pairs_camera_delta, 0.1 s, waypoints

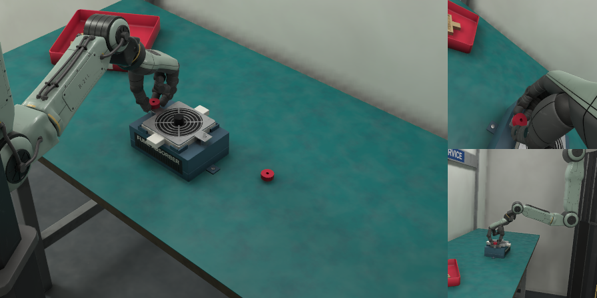R -157 -107 1542, -1 77 63, 66 -47 58, 18, tips 19 37 148, 31 74 150, 8 75 149, -13 51 68. Base. Camera 992, 1 -78 -63

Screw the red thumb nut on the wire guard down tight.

position x=+0 y=+0 z=-1 rotation rx=-0.4 ry=+16.3 rz=+13.3 grip=-16 thumb thumb_x=+3 thumb_y=+18 thumb_z=-5 index index_x=-2 index_y=-11 index_z=-3 middle middle_x=-1 middle_y=-8 middle_z=-3 ring ring_x=+0 ring_y=+0 ring_z=+0 | base forward=+0 left=+0 turn_left=+0.0
